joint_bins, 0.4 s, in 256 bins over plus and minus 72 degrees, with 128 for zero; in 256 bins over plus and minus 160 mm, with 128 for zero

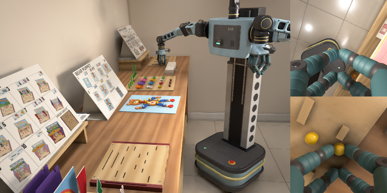R joints 93 118 -121 45 -69 69 27, 10 -775 802, 3 0 -100, 24 97 0, 11, tips 19 -12 131, 19 14 132, -19 6 130, -19 -7 131. L joints 94 92 -77 128 -79 103 14, 339 353 1005, 0 0 -100, 91 -41 0, 0, tips 19 7 130, 19 -7 130, -19 -8 131, -19 5 130. Torso joints 654. Base. Camera 1392 944 1343, -52 -77 -37, -81 58 -7

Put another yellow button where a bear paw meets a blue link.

121 130 136 132 127 130 130 0 128 128 128 128 128 128 128 128 128 128 128 128 128 128 128 128 128 128 128 0 128 128 128 128 128 128 128 128 128 128 128 128 128 128 128 128
